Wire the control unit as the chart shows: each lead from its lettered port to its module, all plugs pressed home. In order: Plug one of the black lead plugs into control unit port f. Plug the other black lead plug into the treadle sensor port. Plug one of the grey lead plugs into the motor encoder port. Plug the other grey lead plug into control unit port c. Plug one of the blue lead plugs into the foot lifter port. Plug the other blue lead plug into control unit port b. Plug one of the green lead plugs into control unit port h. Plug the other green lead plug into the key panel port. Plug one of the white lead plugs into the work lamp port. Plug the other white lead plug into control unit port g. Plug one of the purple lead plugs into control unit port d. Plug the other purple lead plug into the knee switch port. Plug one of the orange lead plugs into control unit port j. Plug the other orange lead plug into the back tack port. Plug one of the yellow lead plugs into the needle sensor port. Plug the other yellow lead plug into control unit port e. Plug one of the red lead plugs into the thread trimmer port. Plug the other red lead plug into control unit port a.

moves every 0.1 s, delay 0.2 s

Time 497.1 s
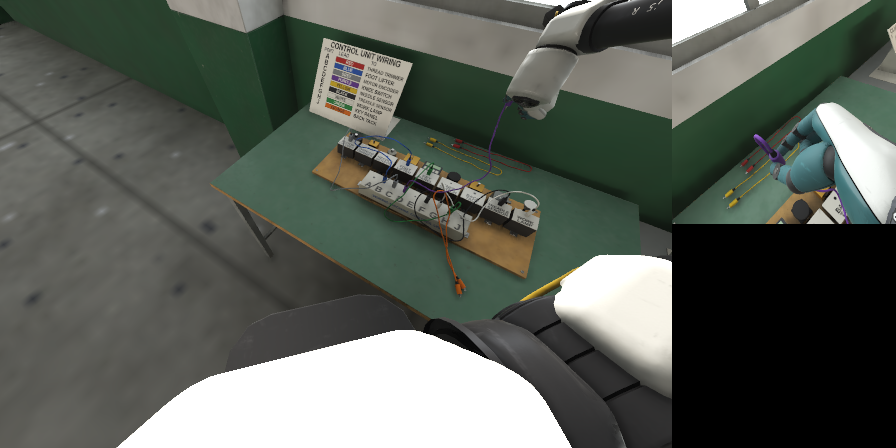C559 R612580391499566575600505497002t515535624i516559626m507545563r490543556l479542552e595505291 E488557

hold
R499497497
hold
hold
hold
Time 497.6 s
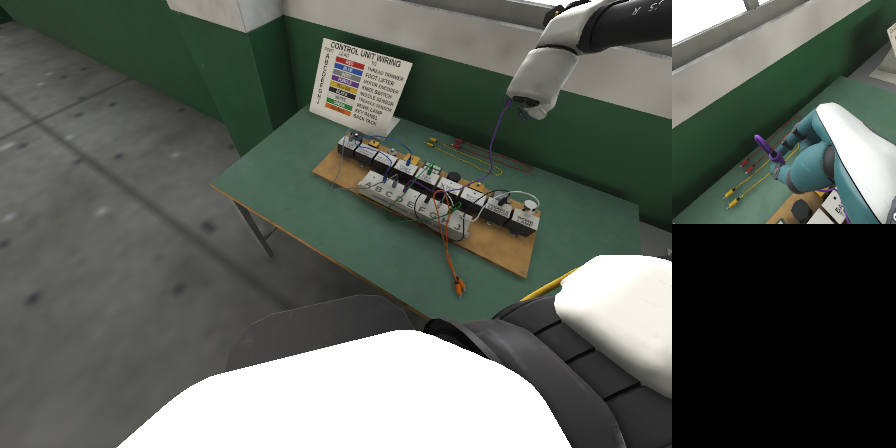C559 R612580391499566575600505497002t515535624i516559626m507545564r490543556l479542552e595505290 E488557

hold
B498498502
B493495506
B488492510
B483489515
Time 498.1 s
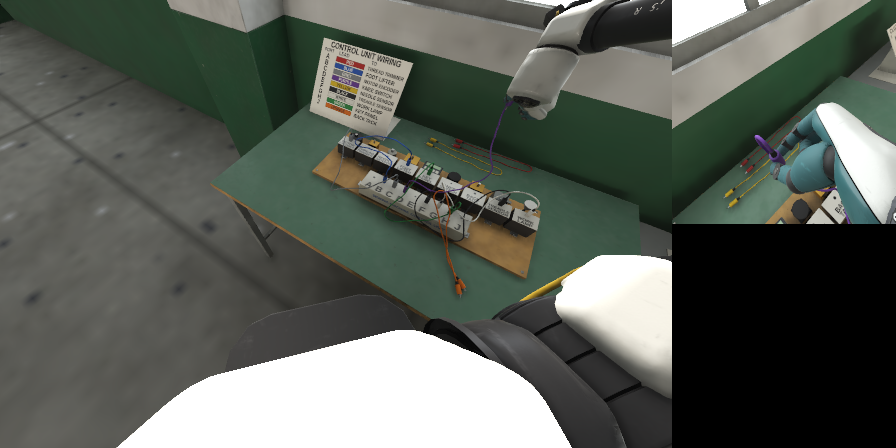C559 R613580391499566575600505497002t515535624i516559626m507545564r490543556l479542552e596505290 E488557

B479485519
B475482523
B471479526
B467476529
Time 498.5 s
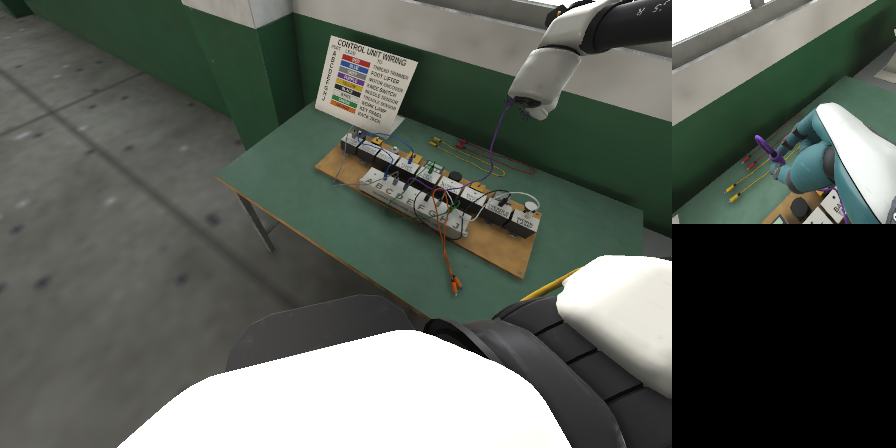C559 R613580391499566575600505497002t515535624i516559626m507545564r490543556l479542552e596505290 E488557

B464474531
B462473534
B460471536
B459470537
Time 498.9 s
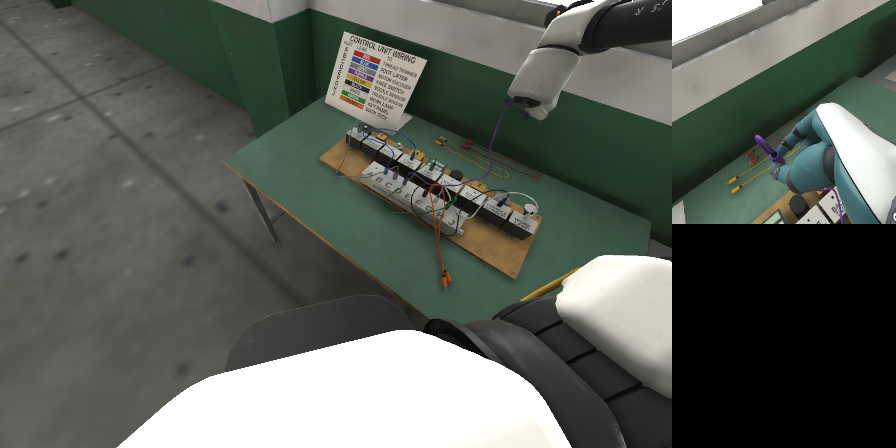C559 R613580391499566575600505497002t515535624i516559626m507545564r490543556l479542552e596505290 E488557

B458469538
Rt501509498i501492498r500500501 B459469538
B459469537
B460470536
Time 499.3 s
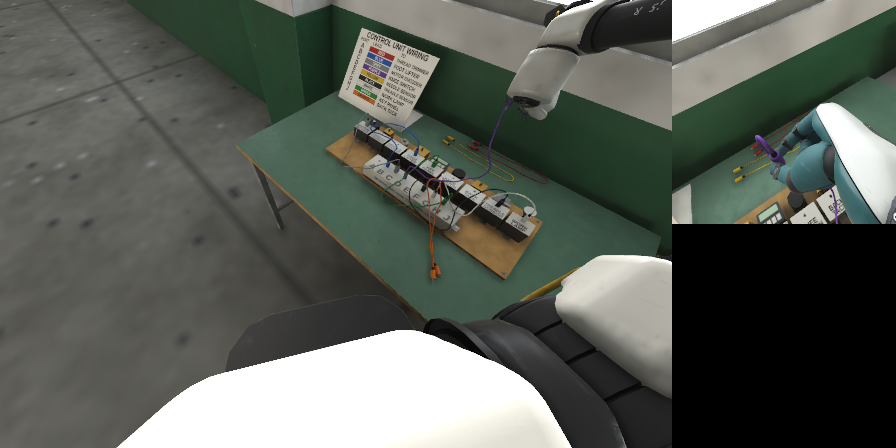C559 R613580391499566575600505497002t515535624i516559626m507545564r490543557l479542552e595505291 E488557

B461472535
B464474533
B467476530
B470478527
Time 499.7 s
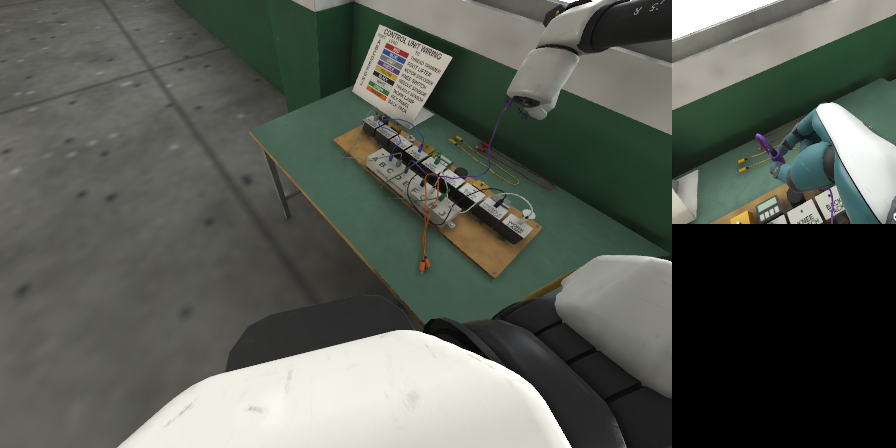C559 R612580391499566575600505497001t515536625i515560626m507545564r490543557l479542552e595505291 E488557

B474481523
B478484520
B482488516
B487491511
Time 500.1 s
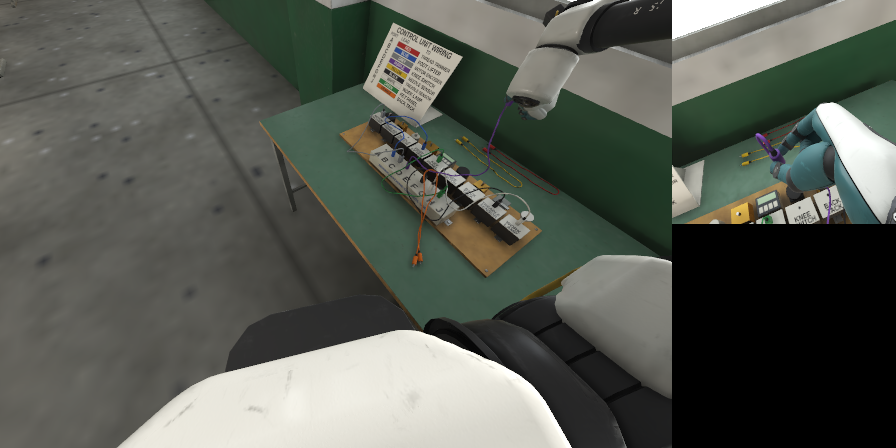C559 R612580391499566575600505497001t515536625i515560626m507545564r490543557l479542552e595505291 E488557

B492494507
hold
hold
hold
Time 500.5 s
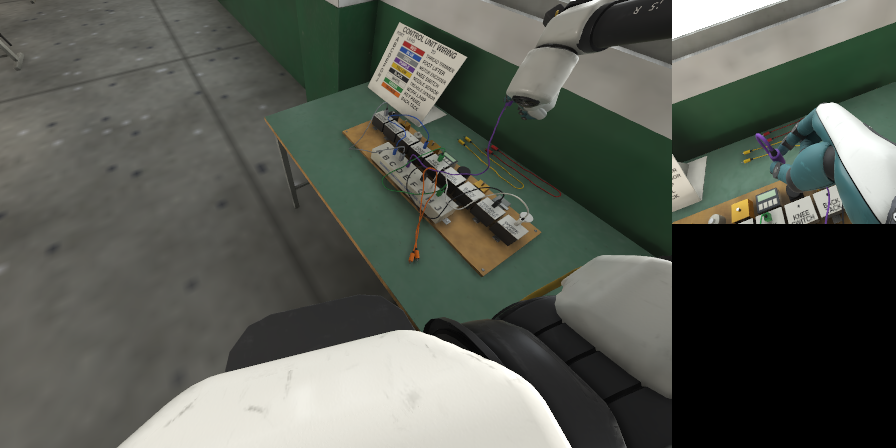C559 R612580391499566575600505497001t515536625i515560626m507545564r490543557l479542552e595505291 E488557

hold
hold
hold
hold
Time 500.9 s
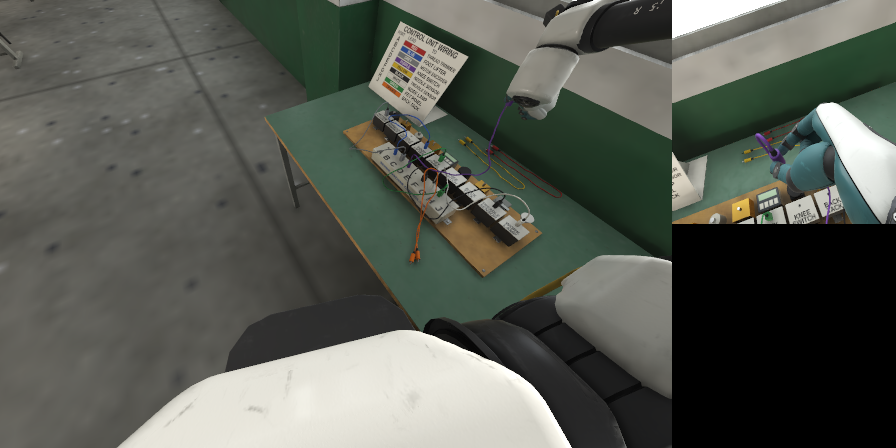C559 R612580391499566575600505497001t515536625i515560626m507545564r490543557l479542552e595505290 E488557

R499502499e502506500
R498509499e502513501
R498517499e503522501
R499523499e504527501
